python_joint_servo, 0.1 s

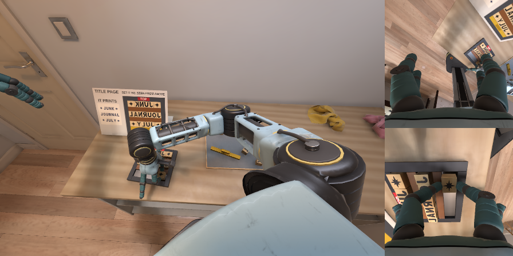R joints 58 30 -79 110 62 -94 -58, 383 -58 46, 0 0 -100, -70 72 0, 21, tips 19 -18 131, 19 19 131, -19 94 114, -19 -94 114. L joints 128 18 -122 56 -51 97 -60, 564 170 381, 0 0 -100, 0 -100 0, 112, tips 19 66 131, 19 -66 131, -19 -66 131, -19 66 131. Torso joints 705. Base. Head -36 50. Camera 117 -45 601, 52 -38 -77, -59 -81 0
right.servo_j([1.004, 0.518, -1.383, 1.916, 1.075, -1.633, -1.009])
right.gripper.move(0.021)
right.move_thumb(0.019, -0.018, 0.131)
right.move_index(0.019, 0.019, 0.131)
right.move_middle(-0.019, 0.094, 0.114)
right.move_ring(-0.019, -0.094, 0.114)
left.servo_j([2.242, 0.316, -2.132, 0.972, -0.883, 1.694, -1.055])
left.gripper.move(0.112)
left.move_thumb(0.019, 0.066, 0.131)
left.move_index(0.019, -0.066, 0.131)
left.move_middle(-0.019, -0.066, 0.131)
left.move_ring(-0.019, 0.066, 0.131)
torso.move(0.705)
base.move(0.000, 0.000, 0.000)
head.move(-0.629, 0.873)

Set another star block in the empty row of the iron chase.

right.servo_j([0.989, 0.519, -1.397, 1.905, 1.054, -1.611, -1.014])
right.gripper.move(0.007)
right.move_thumb(0.019, -0.013, 0.129)
right.move_index(0.019, 0.011, 0.129)
right.move_middle(-0.019, 0.094, 0.113)
right.move_ring(-0.019, -0.094, 0.113)
base.move(0.000, 0.000, 0.001)
